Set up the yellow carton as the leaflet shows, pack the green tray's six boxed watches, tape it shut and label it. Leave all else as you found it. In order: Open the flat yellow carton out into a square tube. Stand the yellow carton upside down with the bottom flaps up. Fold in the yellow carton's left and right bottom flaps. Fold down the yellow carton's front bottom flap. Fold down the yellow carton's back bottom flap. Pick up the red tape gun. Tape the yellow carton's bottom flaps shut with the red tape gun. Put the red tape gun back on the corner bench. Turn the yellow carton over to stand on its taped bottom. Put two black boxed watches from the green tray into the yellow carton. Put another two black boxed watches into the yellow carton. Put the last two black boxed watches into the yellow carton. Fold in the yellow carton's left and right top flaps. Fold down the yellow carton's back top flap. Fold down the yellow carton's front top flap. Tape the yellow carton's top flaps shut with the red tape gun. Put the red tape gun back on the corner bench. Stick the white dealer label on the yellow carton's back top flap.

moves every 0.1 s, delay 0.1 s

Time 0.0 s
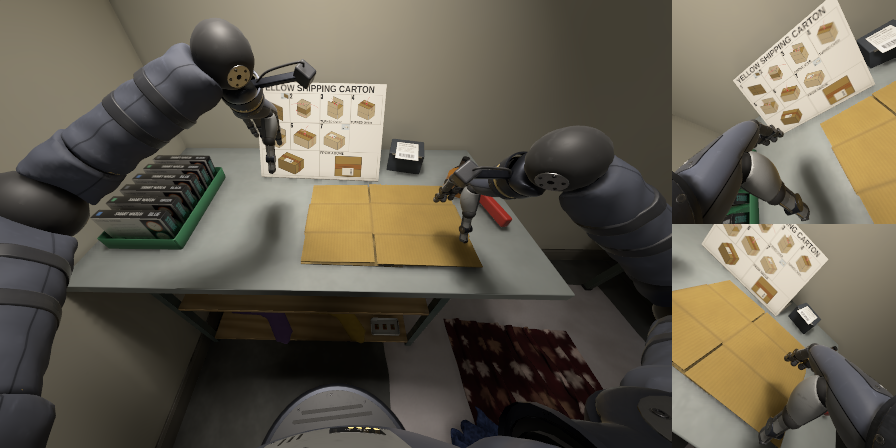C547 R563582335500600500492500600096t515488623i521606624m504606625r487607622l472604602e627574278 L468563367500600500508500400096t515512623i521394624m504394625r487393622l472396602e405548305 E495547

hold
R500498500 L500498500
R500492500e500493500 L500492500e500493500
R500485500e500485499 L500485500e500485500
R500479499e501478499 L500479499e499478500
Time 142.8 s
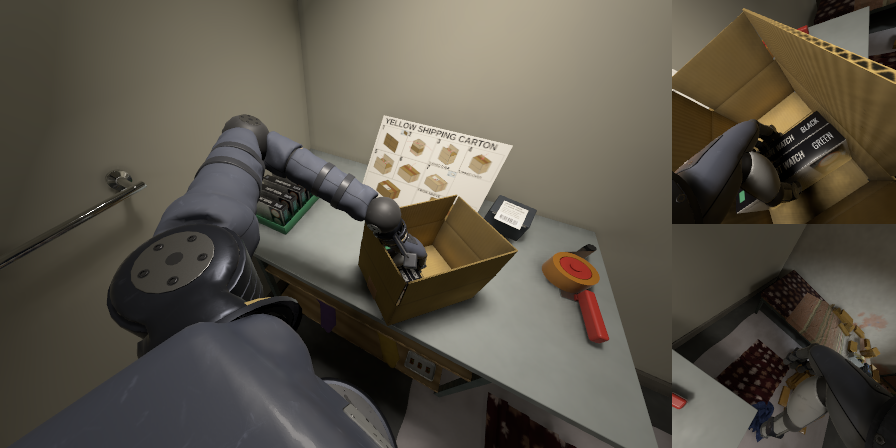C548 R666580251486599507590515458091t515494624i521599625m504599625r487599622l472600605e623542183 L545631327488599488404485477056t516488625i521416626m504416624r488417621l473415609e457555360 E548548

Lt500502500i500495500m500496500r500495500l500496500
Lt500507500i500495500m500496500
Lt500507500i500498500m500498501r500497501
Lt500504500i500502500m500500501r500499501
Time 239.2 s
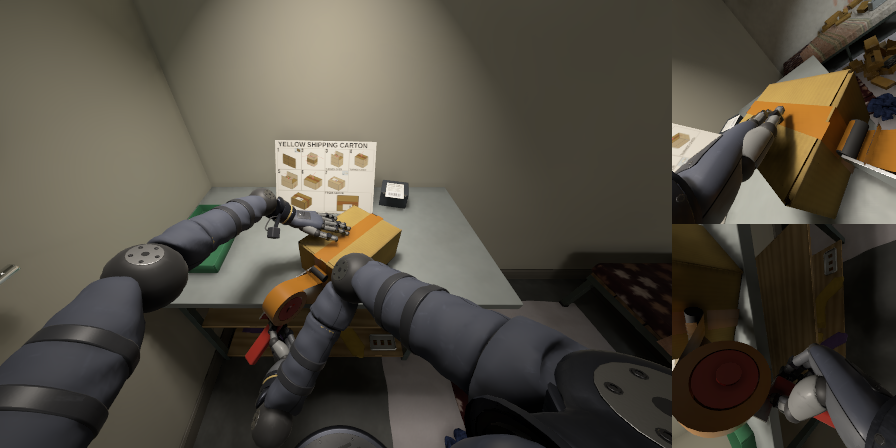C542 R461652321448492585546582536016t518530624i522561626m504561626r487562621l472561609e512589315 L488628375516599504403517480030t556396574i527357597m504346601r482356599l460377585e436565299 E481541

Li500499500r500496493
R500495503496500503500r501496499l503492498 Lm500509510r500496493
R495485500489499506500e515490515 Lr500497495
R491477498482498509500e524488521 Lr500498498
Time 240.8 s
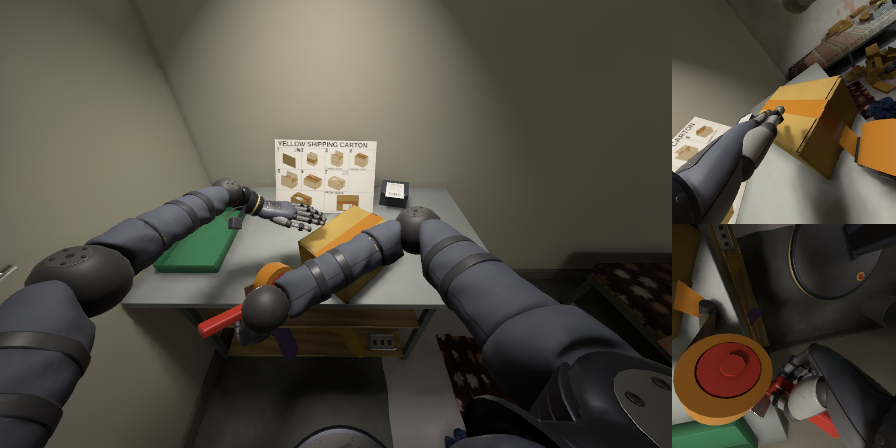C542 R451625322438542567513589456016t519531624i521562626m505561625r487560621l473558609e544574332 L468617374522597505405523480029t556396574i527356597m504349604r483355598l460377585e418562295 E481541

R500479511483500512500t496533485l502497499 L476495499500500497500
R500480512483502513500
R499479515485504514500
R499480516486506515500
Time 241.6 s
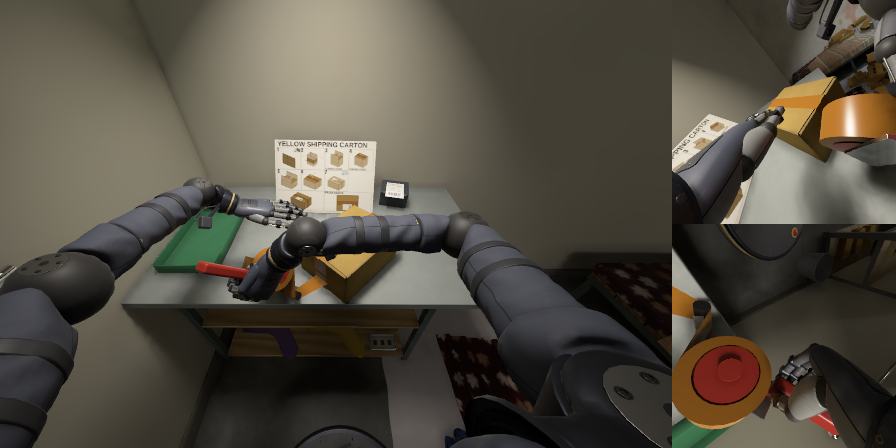C542 R450608332426541553477559423016t518531624i522562626m504561625r487559621l474558609e567577331 L456615374527596506406528480030t556396574i527356597m504347602r483355598l460377585e413562293 E481541

R520461503493510517500i498480492e534499491
R524457501494509516500e535495490
R528453500497508513500t492531485i500478492r500497499e535490490 L500500499
R534452501499507508500t492531485i501477491m501492496l498502501e536484490
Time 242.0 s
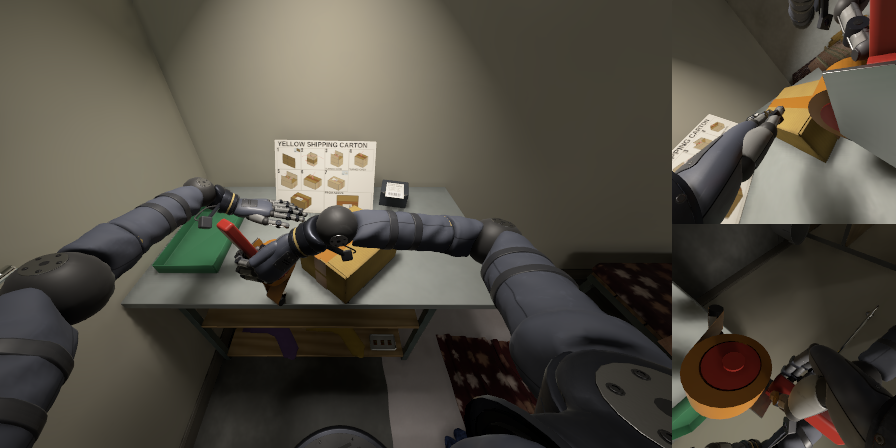C542 R458592334426530560453541422015t519533624i519564626m504561625r488558620l475556608e580578326 L456615374527596506406528480030t556396574i527356597m504347602r483355598l460377585e413562293 E481541

R541453502502506504500t491531485l499501500e539478487
R547458504503504502500e545475481
R553467509504502500500i499478492r501496498l499500500e549474473
R557476513505500498500e550477465
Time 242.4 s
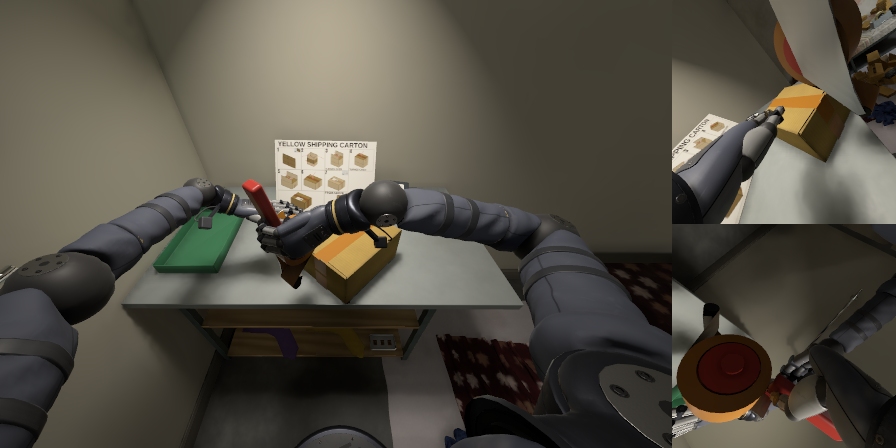C542 R475572335429523566443537426016t518532624i521563626m504561625r488559621l474557608e597569320 L456616374527596506406528480030t556396574i527356597m504347602r483355598l460377585e413562293 E481541

R560481516505499497500
R561485517505497497500t490532485m500492497r500497499l501498499
R562490518505496497500l500499500
R562495519504494496500
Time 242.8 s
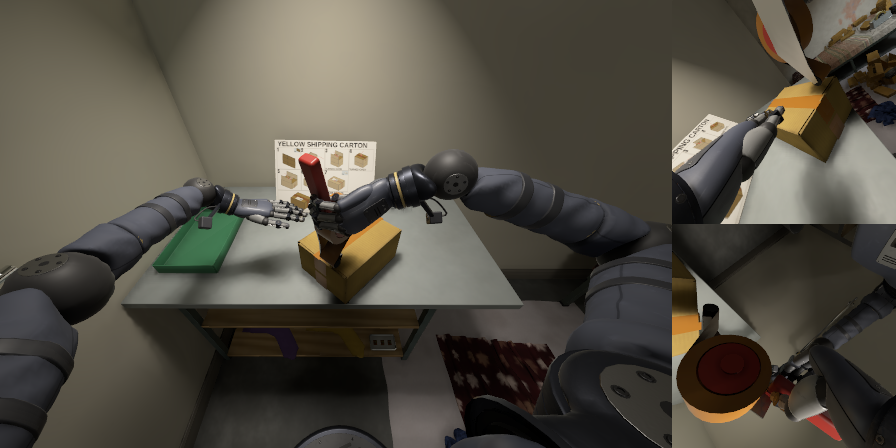C542 R499564341428521567446543428016t518532624i521563626m504561625r488559620l473558609e618561303 L456615374527596506406528480030t556396574i527356597m504347602r483355598l460377585e413562293 E481541

R563501520504492495500
R563506520504490495500r501496498l501498499
R562510520504489495500
R562513520504488494500
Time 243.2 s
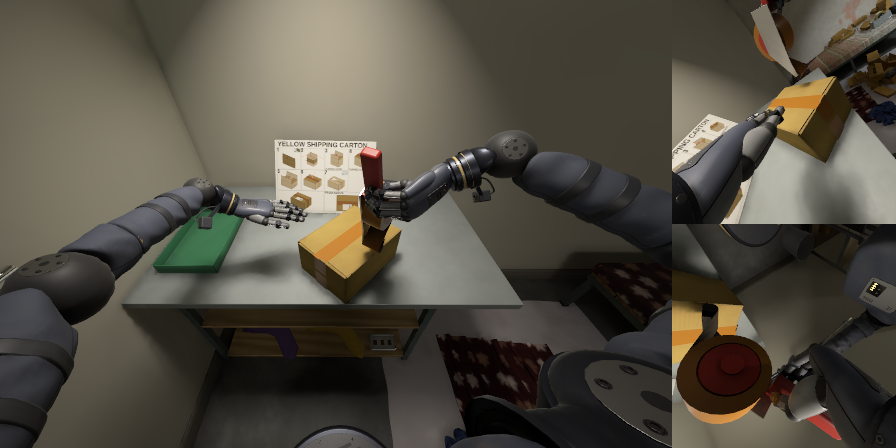C542 R526564348423522560456550425016t518532624i521563626m504562625r488560621l473558609e628554286 L456615374527596506406528480030t556396574i527356597m504347602r483355598l460377585e413562293 E481541

R561515521504488494500
R557519522505488493500t490532485r500497499l501499500
R547531525508490490500
R536541527510490487500
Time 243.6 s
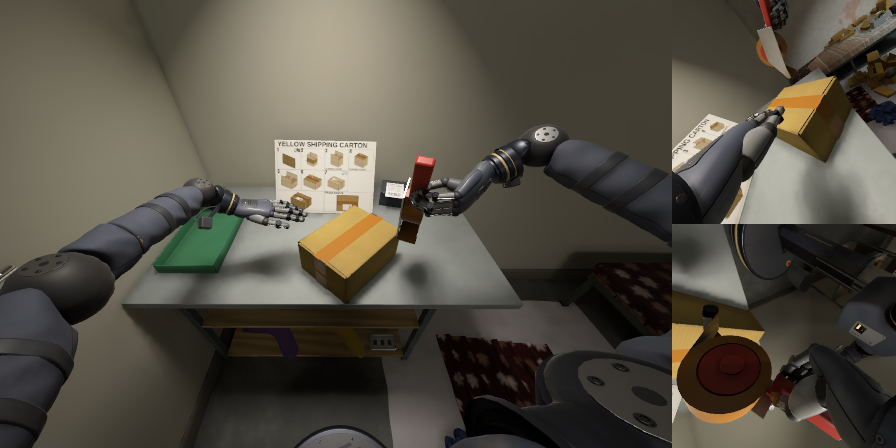C542 R551570356415525547474557422016t518532624i521563626m504562625r488559620l473557608e630552282 L456615374527596506406528480030t556396574i527356597m504347602r483355598l460377585e413562293 E481541

R526545526511487485500
R520542525510483483500
R516536522508480483500e481515532
R514528518507479484500
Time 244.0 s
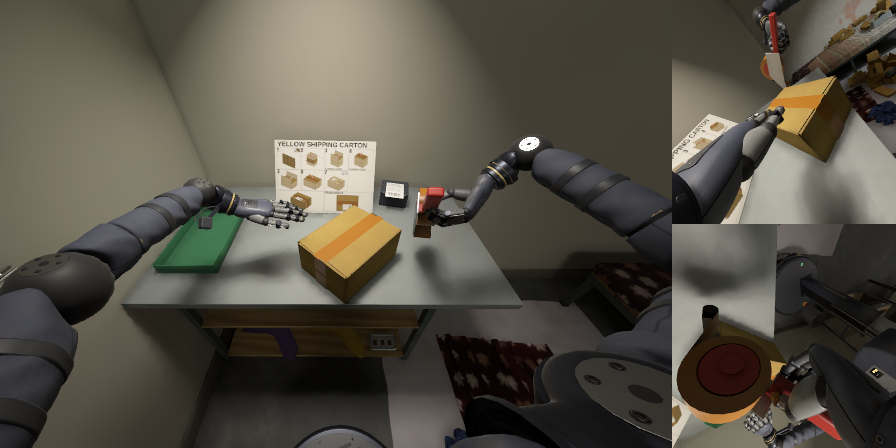C542 R563587366414536535501570429016t517532624i521564626m504562625r488560620l473557609e625559291 L456615374527596506406528480030t556396574i527356597m504347602r483355598l460377585e413562293 E481541

R512520515505478485500
R511516514504477485500
R511512514503476486500
R511510513503476486500
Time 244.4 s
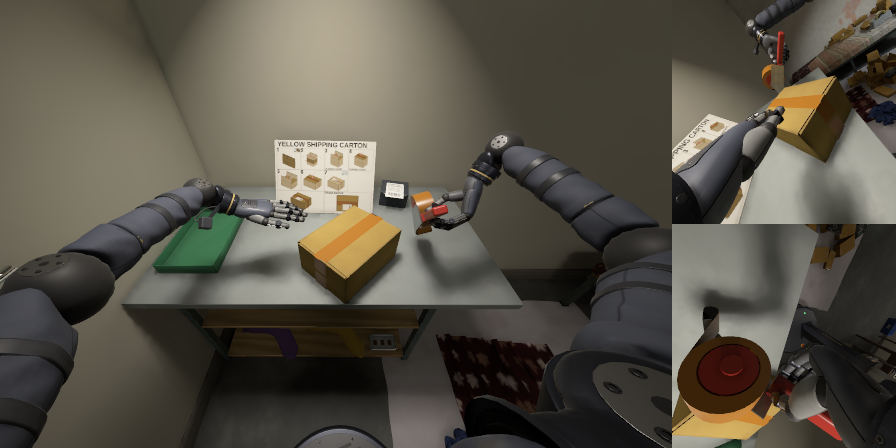C542 R569598372416553511537571440016t517532624i521563626m504562625r488560620l474557609e616563304 L456616374527596506406528480030t556396574i527356597m504347602r483355598l460377585e413562293 E481541

R510508512503476486500i499478491l499499500e477492525
R511506512502476486500e478487521
R512503513502476486500e478481521
R514501514502477486500e479481518
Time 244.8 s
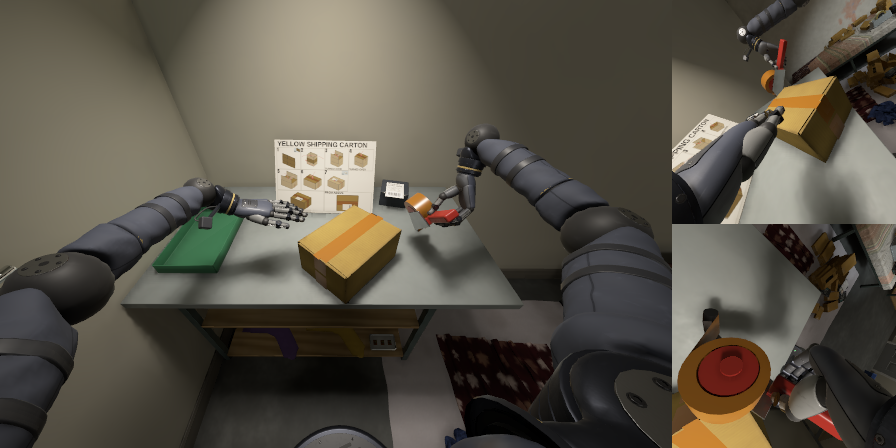C542 R575602377428568485567562460016t517532624i520563626m504562625r488559620l473557609e606560315 L456615374527596506406527480030t556396574i527356597m504347602r483355598l460377585e413562293 E481541

R516499515502478485500e479484517
R517499515502478484500e479486514 Le500502500
R519498517502479482500e480488512
R523496519502480481500e480488511
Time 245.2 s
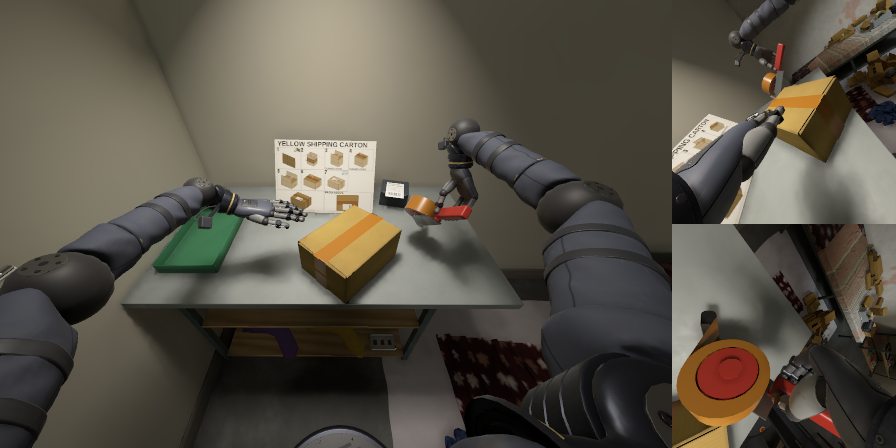C542 R583603382452581467587547487016t516531624i520563626m504561625r488560620l472557609e597553322 L456615374527596506406527480030t556396574i527356597m504347602r483355598l460377585e413562293 E481541

R526496521502482480500t492533484m501492497r501498500l500498499
R529495523503484478500
R532495526503487476500
R530495524503491479500
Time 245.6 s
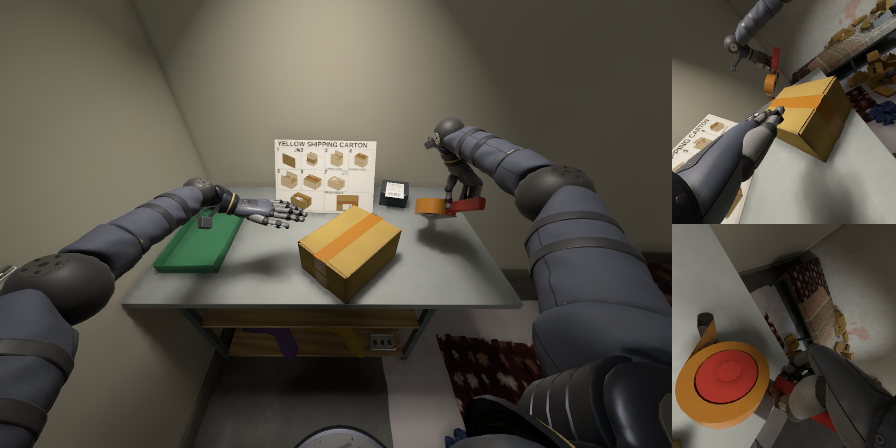C542 R595602391486591460597520512016t515531624i520562626m504561625r488560621l472558609e588550327 L456615374527596506406528480030t556396574i527356597m504347602r483355598l460377585e413563293 E481541

R517496514502495487500
hold
Rt493533484i500481493m501493498
hold
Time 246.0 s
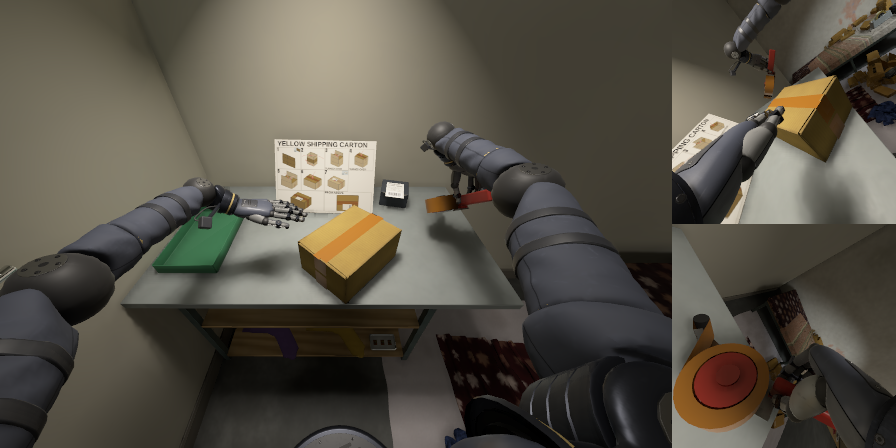C542 R604602397508592461598500521016t514530624i520561626m504561625r489561621l472558609e581551330 L456615374527596506406528480030t556396574i527356597m504347602r483355598l460377585e413563292 E481541

hold
hold
R499497499 L500499498
R499497499501500501500
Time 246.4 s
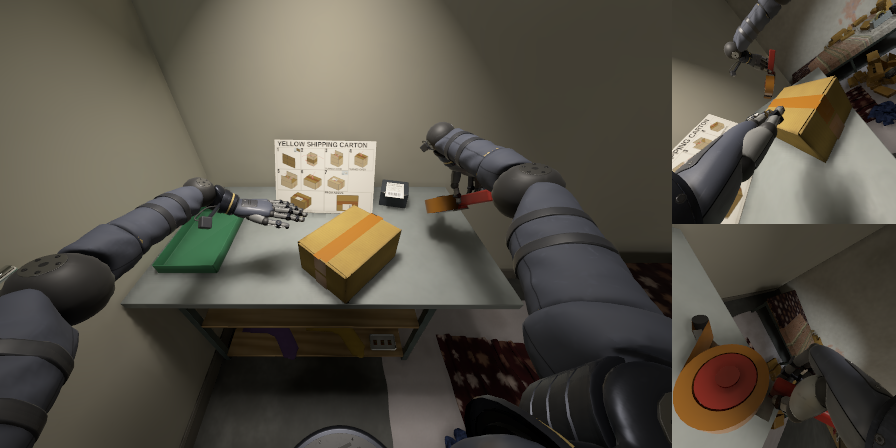C542 R604602397508592461598500521016t513530624i519561626m505561625r489561621l472559609e581551330 L456615374527596506406528480030t556396574i527356597m504347602r483355598l460377585e413563293 E481541

R500497499 L499499498
hold
hold
R499513500
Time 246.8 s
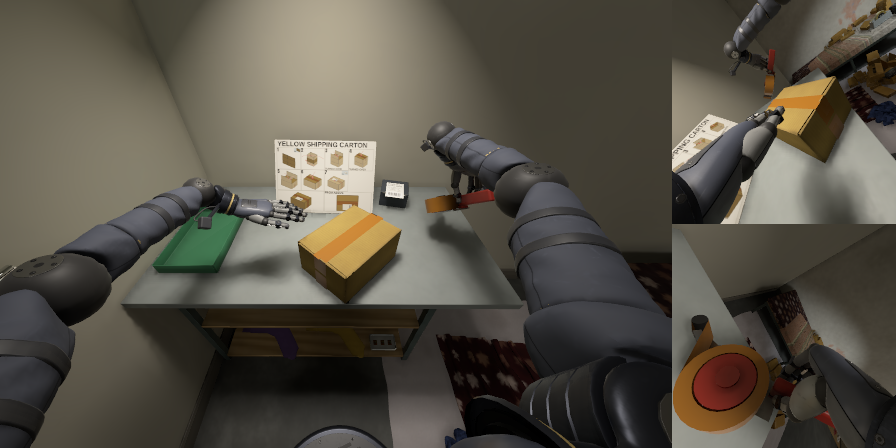C542 R604601397508592462598500521016t513530624i519561626m505561625r489561621l472559609e582550330 L456615373527596506406528480030t556396574i527356597m504347602r483355598l460377585e412562292 E481541

R500526500t495534484i501482493r500496499l502497499
R500533499500501500500
R501532500501501500500
R502532502503501501500
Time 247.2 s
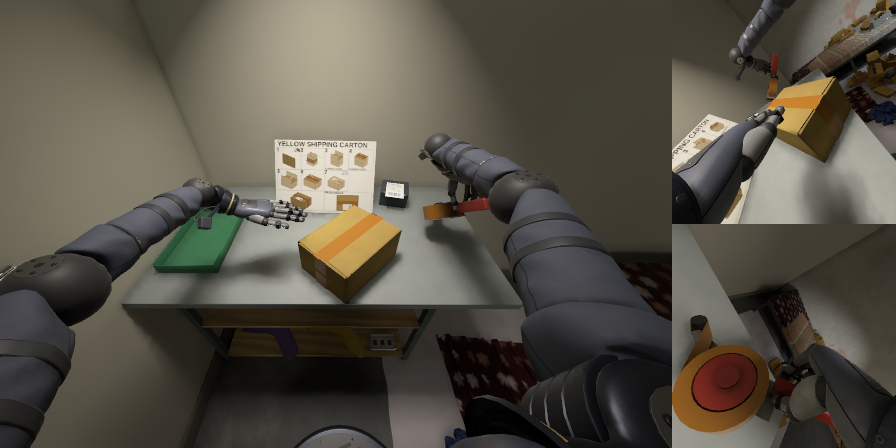C542 R604611397508592461598500520016t513530624i521561626m505561625r488561621l472559609e581555330 L456615373527596506406528480030t556396574i527356597m504347602r483355598l460377585e412562292 E481541

R505529504505501501500
R511525509509500502500t497534485i499484494l502498499
R517522513513500503500
R520522516515500504500
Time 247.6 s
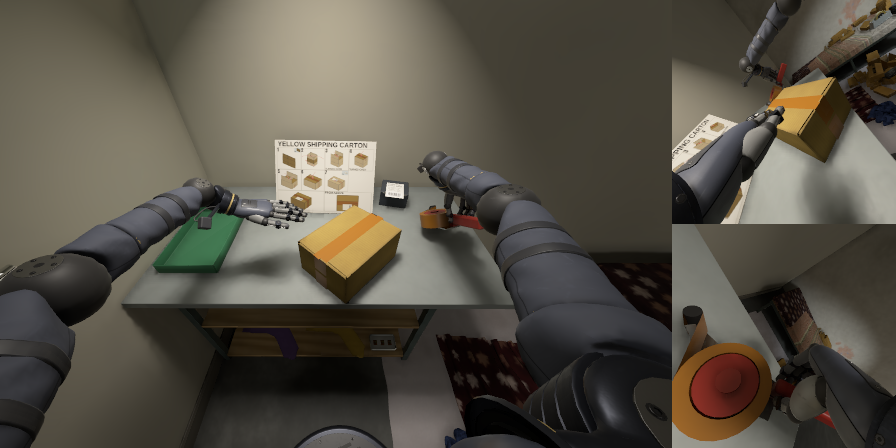C542 R606624400507595468598500519016t511529624i521560625m505561625r488561621l472559609e580562330 L456615373527596506406528480030t556396574i527356597m504347602r483355598l460377585e412563293 E481541

R520522516515500504500t500535484m499494498r500494498
R519520517514500503500
R517520516514500503500
R512519512513500503500
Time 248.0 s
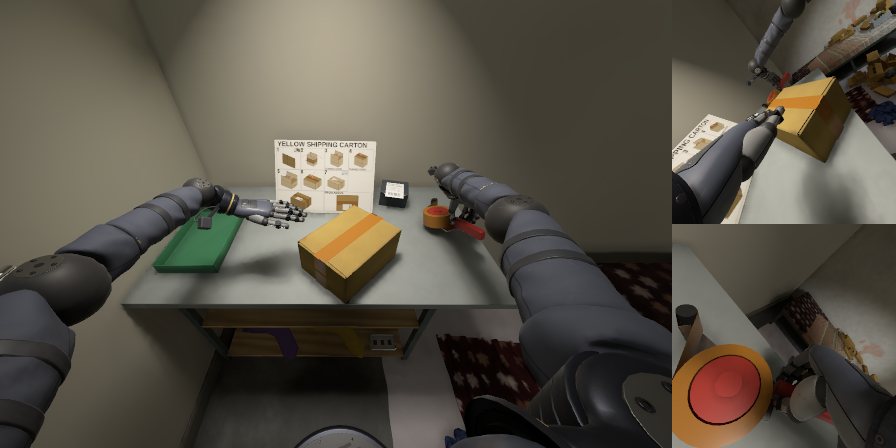C542 R615633407502599490598500519017t511529624i521559625m504561625r488561622l473561609e583566328 L456615373527596506406528480030t556396574i527356597m504347602r483355598l460377585e412563293 E481541

R510518507512500503500t502536484i500486495l501498499
R508517505511500502500
R507516504510501502500
R504510503506501502500
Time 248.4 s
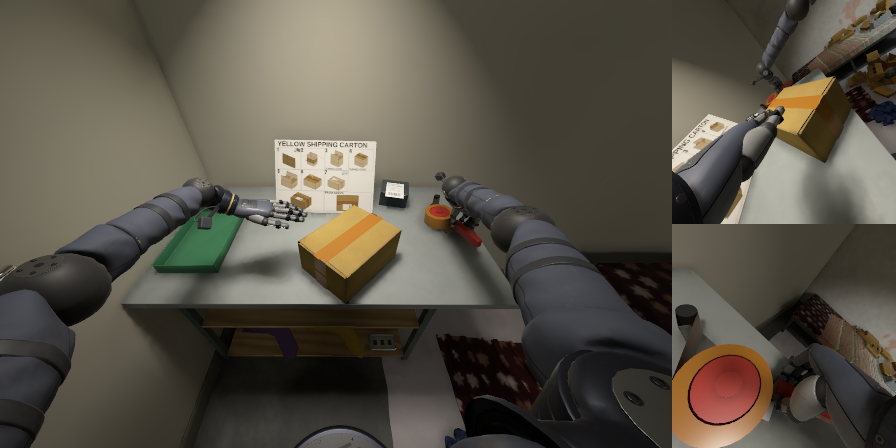C542 R619642412498600509598500520016t511529624i522559625m504561625r488562622l473561609e588570326 L456615373527596506406528480030t556396574i527356597m504347602r483355598l460377585e412563293 E481541

Rt503535484i499487495r501493497l500497500
hold
Rt504535485
hold
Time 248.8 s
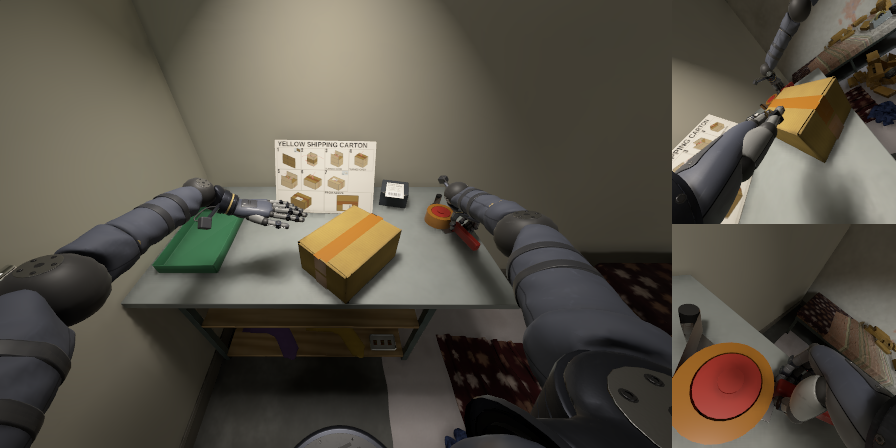C542 R620644413496599515598501519016t511530624i522560625m504562626r488562622l472562609e589571325 L456615373527596506406528480030t556396574i527356597m504347602r483355598l460377585e412563293 E481541

Rt504534485i498485495m501493497r500493497l501495499
R499499500499500499500t501518495i499492498m500496499r500497499l500498499
Rt499500500i501500500m499500500r500501500l500501500
Rt499499500i501501500m500502500r500502500l500503500
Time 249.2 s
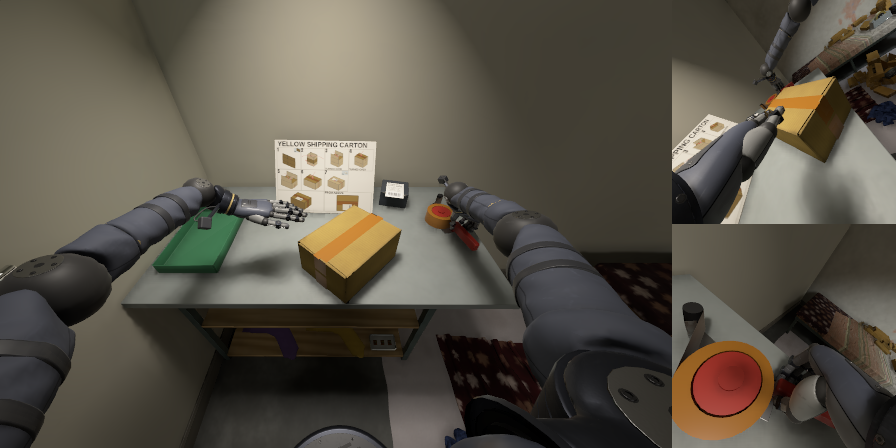C542 R620644413497599514598500519017t512530624i521561626m504562626r488562622l472561609e589571325 L456615373527596506406528480030t556396574i527356597m504347602r483355598l460377585e412563293 E481541

Rt499498500i501503500m500503500r500503500l500504500
Rt500497499i500503499m500504499r500504500l500505500
Rt501494499i500507499m500507499r500508500l500509500
R500500499t502489500i499513500m500512500r500510500l500513500
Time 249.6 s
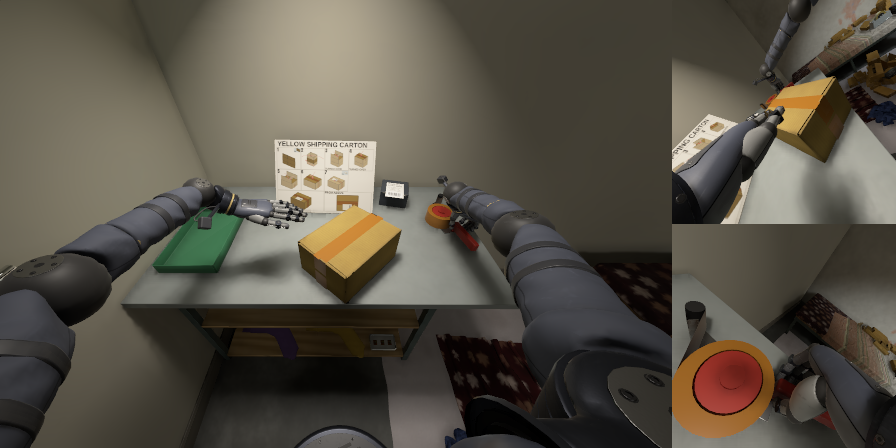C542 R620644413497599514598500519023t512527624i522564626m504565626r488565622l472565609e588571325 L456615373527596506406528480030t556396574i527356597m504347602r483355598l460377585e412562292 E481541

Rt502491500i499511500m500510500r500510500l500511500
Rt502495500l500507500
R500500500t501499500
hold
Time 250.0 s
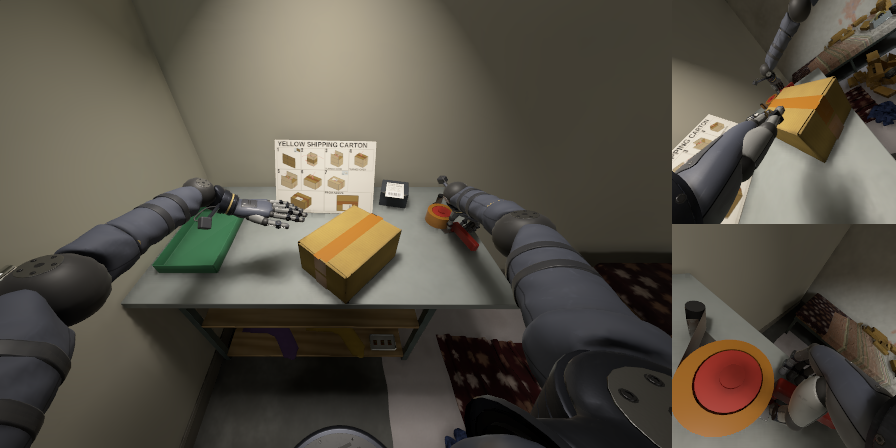C542 R620644413497599514598500519044t514517624i521576625m504576625r488576622l472578609e588571325 L456615373527596506406528480030t556396574i527356597m504347602r483355598l460377585e412563293 E481541

hold
R500492500t501500500
R500478500
R501467500
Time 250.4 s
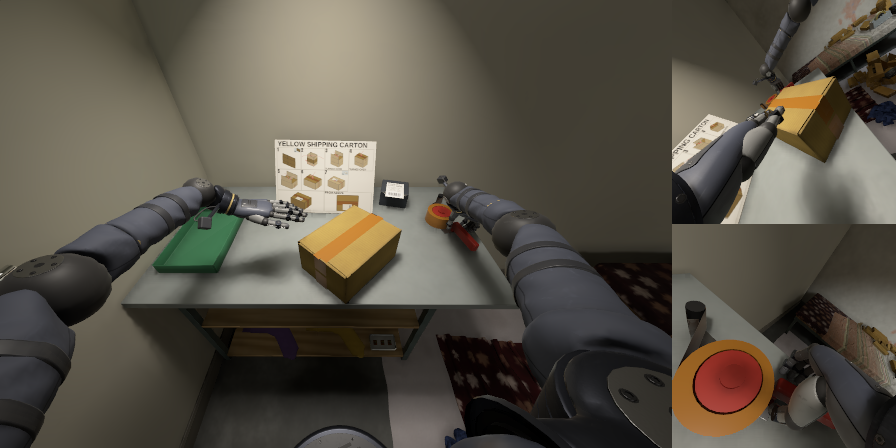C542 R620643413497599513598500519045t514517624i521576625m504576625r488577622l472579609e589571325 L456615373527596506406528480030t556396574i527356597m504347602r483355598l460377585e412562292 E481541

R501464499
R500472499
R500486500
hold
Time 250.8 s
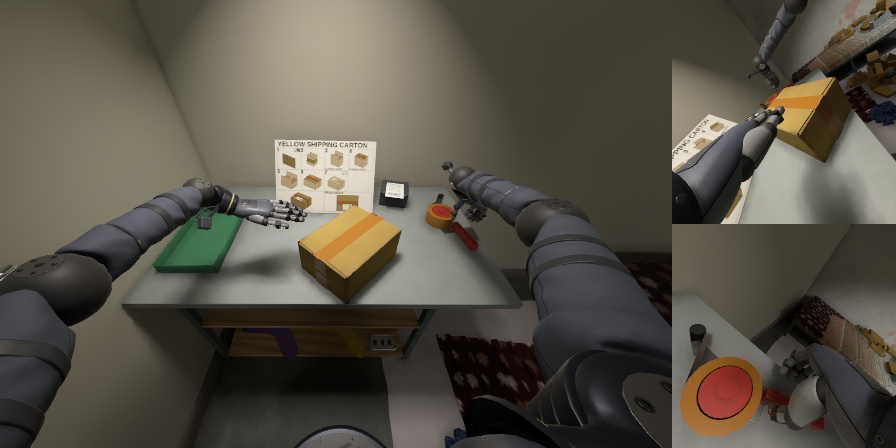C542 R620630413497599514598500519044t515517624i521576625m504576625r488577622l472579609e595563323 L456615373527596506406528480030t556396574i527356597m504347602r483355598l460377585e412563293 E481541

hold
hold
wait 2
Rt500497501i499504501m500496498r500499499
Rt500488502i498514502m501480487r500486494l501494500
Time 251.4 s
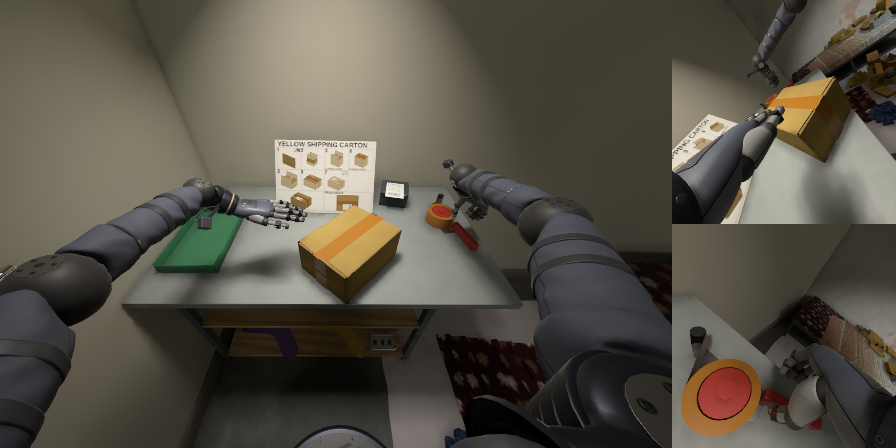C542 R620629413497599514598500519044t515517624i521576625m504576625r488577622l472579609e595563323 L456615373527596506406528480030t556396574i527356597m504347602r483355598l460377585e412562293 E481541

Rt500478501i496522501m501472471r501470478l504475492
Rt500476498i495521498m502473458r502467459l507460470
Rt500482497i496515496m501487464r502479455l505468456
Rm501496482r501492470l502487462
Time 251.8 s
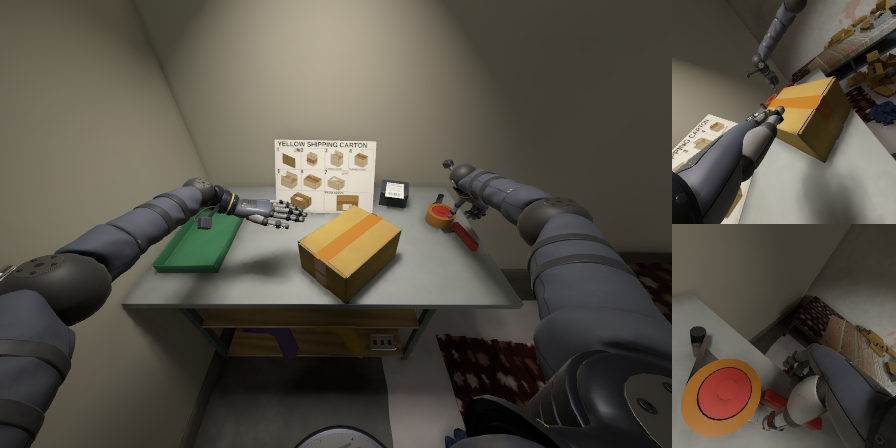C542 R620629413497599513598500519061t515497625i518598626m505548597r489547600l477553600e595563323 L456615373527596506406528480030t556396574i527356597m504347602r483355598l460377585e412562293 E481541

Rm501499492l500499479
Rm500499496r500500498
Rr500500498l501499497
Rr500500498l500500498
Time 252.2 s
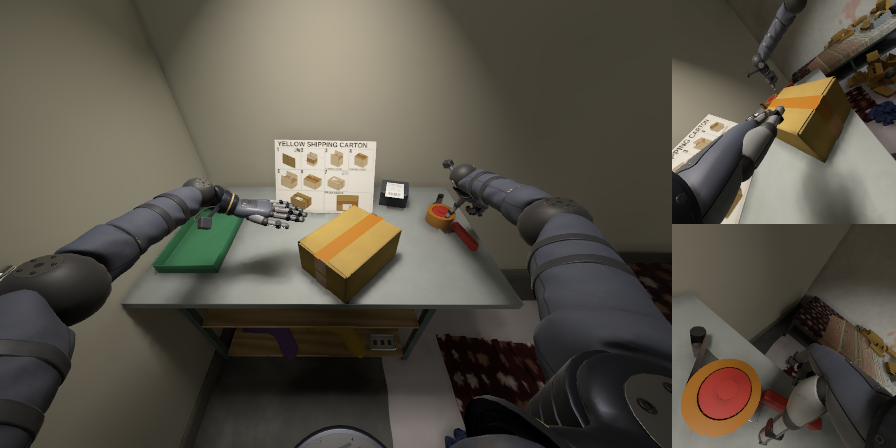C542 R620629413497599513598500519070t515488623i515601625m506543576r490539570l479539561e595563323 L456615373527596506406528480030t556396574i527356597m504347602r483355598l460377585e412562293 E481541

hold
Rr500500498
hold
R499500500 L499500498 B501500499
R497500499500499500500r500501499 L498500497500499500500 B502500496
R496500499 L497500496 B503500493
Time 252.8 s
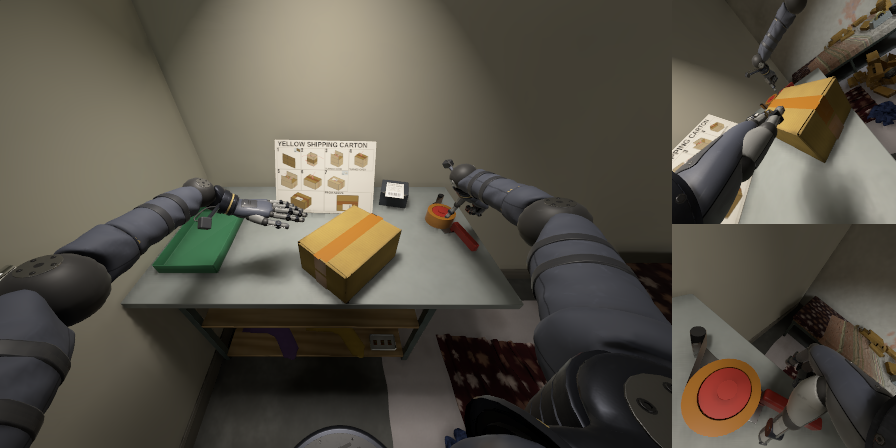C542 R620629413497599514598500519070t515488623i515601625m506543574r490540567l478539560e595563323 L456615373527596506406528480030t556396574i527356597m504347602r483355598l460377585e411562292 E481541

R497499498 L497500494 B504500491
R495499498500499500500 L497499492500499500500 B506500489
R492500499500498500500 L494499490500498500500 B507500487
R488500500500498500500 L492500488500498500500 B509500485
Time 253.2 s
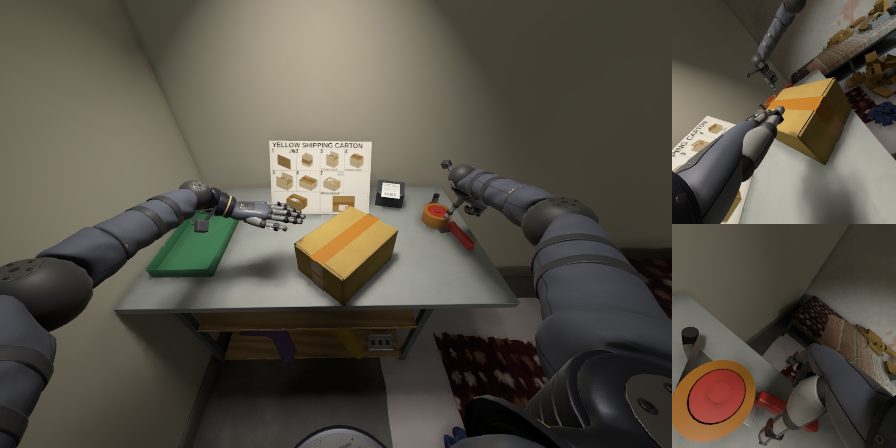C542 R618629413497599514598500520070t515488623i515601625m506543574r490540566l478539560e597562322 L455615371527596506406527479030t556396574i527356597m504347602r483355598l460377585e406562290 E481541

R485500501500498500500 L489501486500498500500 B509500484
R483500501500497500500 L488500485500497499500 B510500482
R481500501500496500500 L486500483500496499500e475493481 B511500481
R480500501500496500500 L486499481500496500500 B512500479
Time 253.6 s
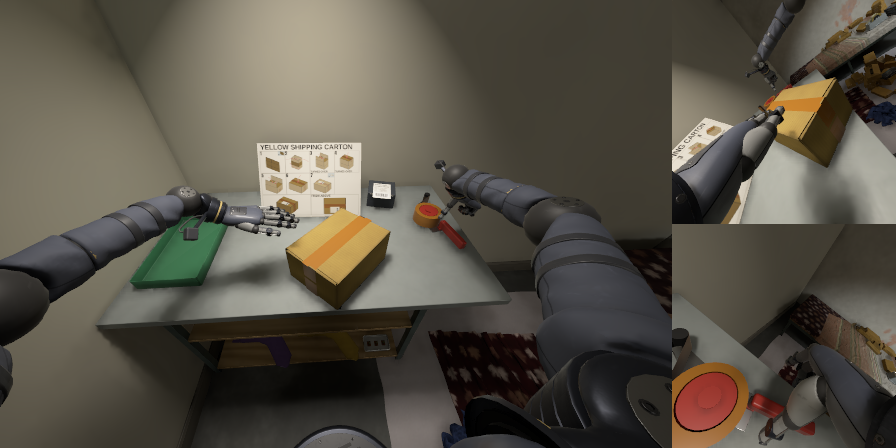C542 R612629413497599513597500524070t515488623i515601625m506543574r490540566l478539560e597562322 L450615365527596507407528475030t556396574i527356597m504347602r483355598l460377585e397561284 E481541

R477500502500496500500 L485500480500497500500 B512500478
R475500502500496500500 L484501479500497500500 B513500477
R474500502500496500500 L483500478500496500500 B513500477
R474500502500496500500 L482499477500495500500 B513500476
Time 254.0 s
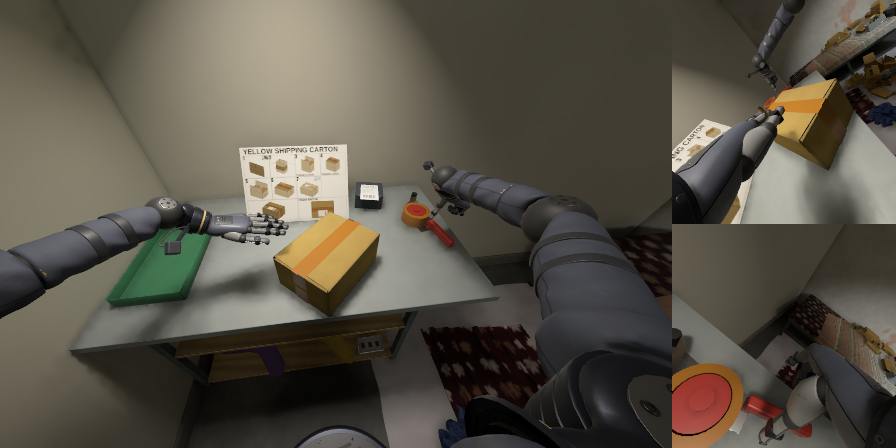C542 R603629414496599513596500530070t515488623i515601625m506543574r490540566l478539560e596562323 L444616357526596509409528470030t556396574i527356597m504347602r483355598l460377585e387558275 E481541

R473500501500496501500 L483500476499495500500 B513500476
R473499501500495501500 L483500476500496500500 B513500476
R472500501500495500500 L484500477500496500500 B513500476
R472500501500495500500 L483500477500496500500 B513500477
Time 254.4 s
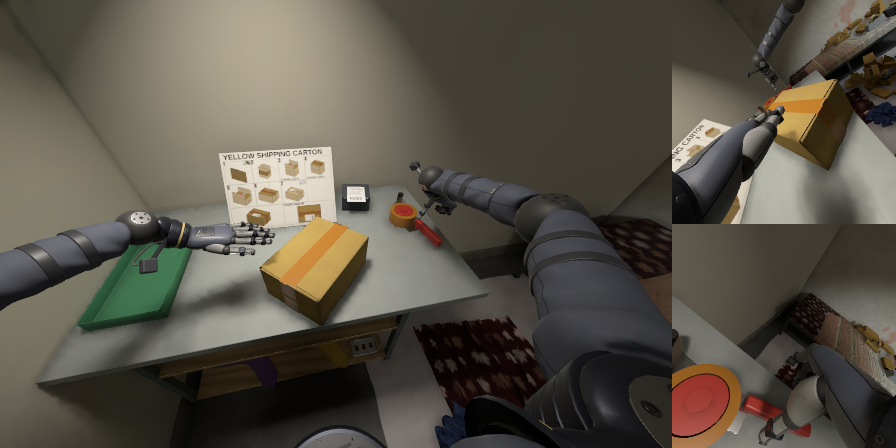C542 R592629415495599513593500536070t515488623i515601625m506543574r490540566l478539560e593562324 L437615347525596511411528464030t556396574i527356597m504347602r483355598l460377585e377556264 E481541

R472500501500496500500 L484500477499496500500 B512500478
R472499501500496500500 L484500477499495500500 B511500479
R474499500500496500500 L486499478500495500500 B510500480
R476499500500496500500 L487499479500496499500 B510500482
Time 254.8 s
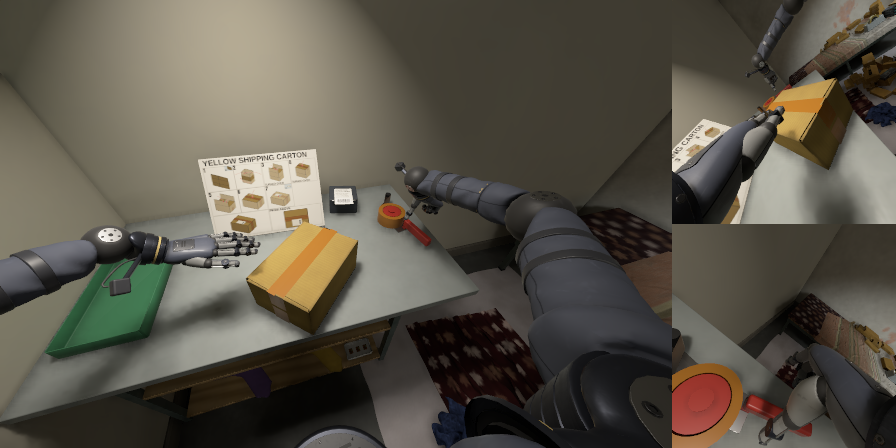C542 R580629415494599513591500541070t515488623i515601625m506543574r490540566l478539560e590561326 L430616337524596512413527458030t556396574i527356597m504347602r483355598l460377585e371554253 E481541

R476500500500496500500 L488500481500497500500 B509500484
R477500501500496500500 L488501483500497500500 B508500486
R480500501500496500500 L490500485500497500500 B506500488
R483500501500497500500 L491499486500497500500 B505500490
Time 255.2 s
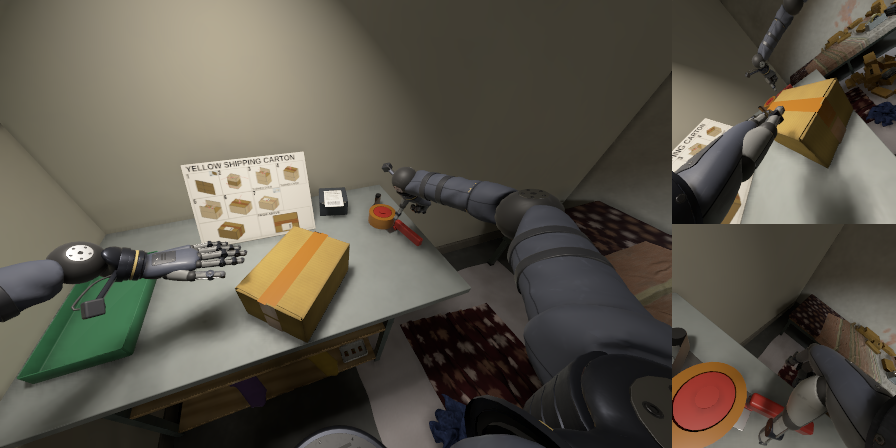C542 R569629416494599512588500547070t515488623i515601625m506543574r490540566l478539560e586562328 L424616329524596514416528453030t556396574i527356597m504347602r483355598l460377585e367554242 E481541

R485500501500498500500 L493499488500498500500 B504500492
R487500501500498500500 L494500491500498500500 B503500495
R490500502 L494501494
R491500502500499500500 L495500496500499500500
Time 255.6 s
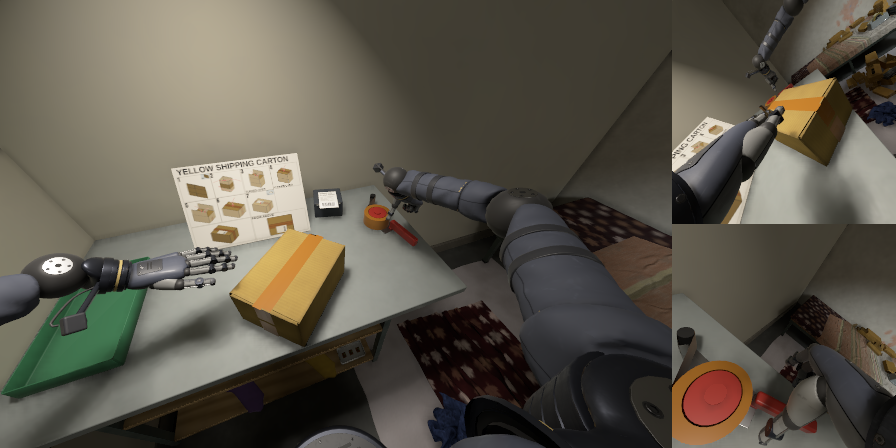C542 R563629416493599512587500550070t515488623i515601625m506543574r490540566l478539560e583562329 L421615325524596515418528450030t556396574i527356597m504347602r483355598l460377585e365553236 E481541

R493499501500499500500 L496499496500499500500
R495499500 L498499497
L499500499
hold
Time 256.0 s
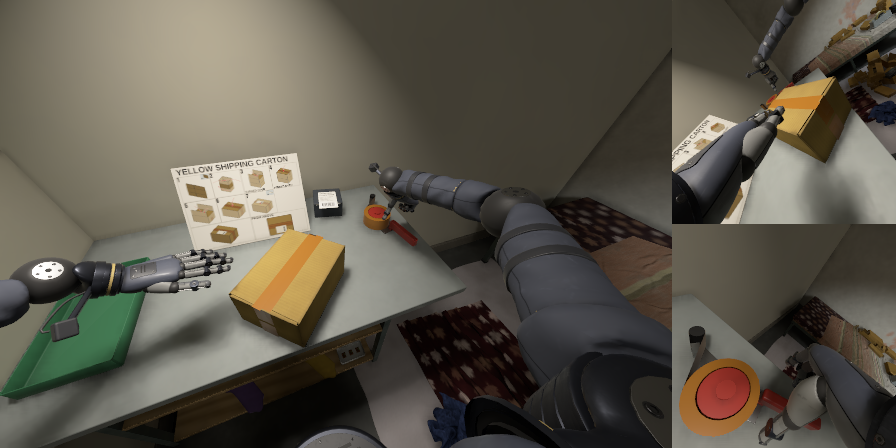C542 R560629417493599512586500551070t515488623i515601625m506543574r490540566l478539560e581562330 L419615323523596515418528449030t556396574i527356597m504347602r483355598l460377585e365553234 E481541

hold
R500500500
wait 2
R487497497508507508500t500506501i499496500
R474493495516514516500t500512501i499489500
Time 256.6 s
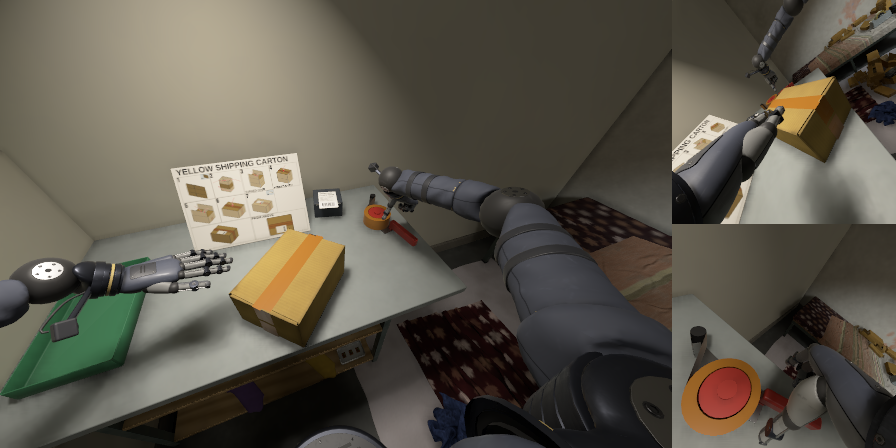C542 R560629417493599512586500551070t515488623i515601625m506543574r490540566l478539560e581562330 L419615323523596515418528449030t556396574i527356597m504347602r483355598l460377585e365554234 E481541

R469492493519517519500t500515501i500491500
R468493493518517520500t500513500
R467494494517517521500t500513500i500493499
R466495496517517521500t500513500i500490500
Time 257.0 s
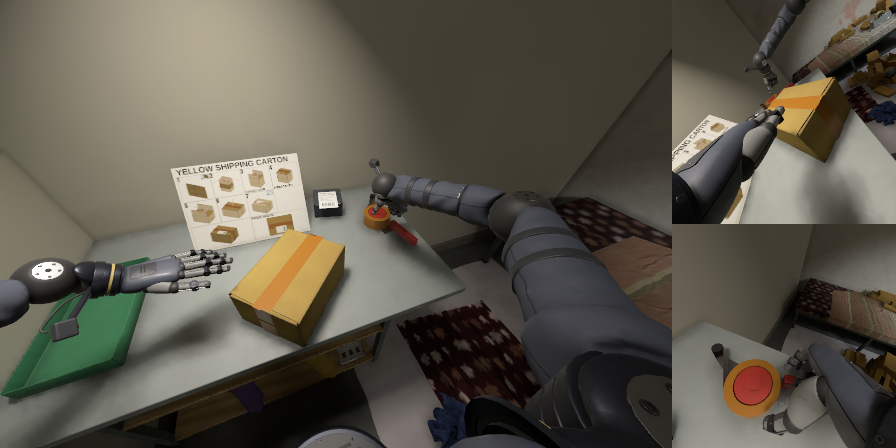C542 R547626416475589539594512533049t515503624i515590626m506543574r490540566l478539560e585563328 L419615323523596515418528449030t556396574i527356597m504347602r483355598l460377585e365554234 E481541

R465496496516518521500t500513500i500489500
R465497496515518522500t500511500i500489500
R464497497515518522500t500509500i500488500
R463499498514518523500t500501500i500496500
